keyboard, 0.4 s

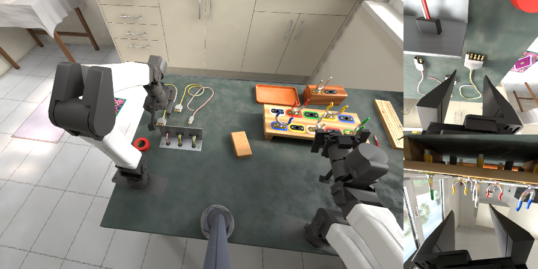R 432 504 329, 28 12 95, -93 30 23, 75. L -172 588 495, 3 94 33, -98 -4 20, 59. Camera 1393, 0 83 56, 100 0 0

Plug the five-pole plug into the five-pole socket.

L> a1 f4 i1 q1 l1
